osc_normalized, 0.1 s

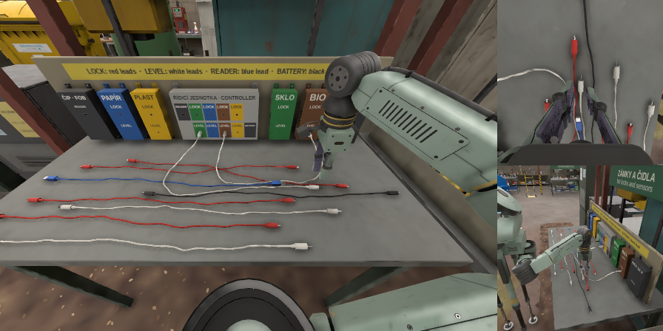R 584 -211 81, 0 -8 -100, -99 10 0, 21. Base. Head 0 42. Camera 240 0 408, 74 0 -67, 0 -100 0

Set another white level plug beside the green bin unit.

[0.000, 0.026, -0.050, 0.027, 0.000, 0.000, 0.70, 0.000, 0.000, 0.000, 0.000, 0.000]
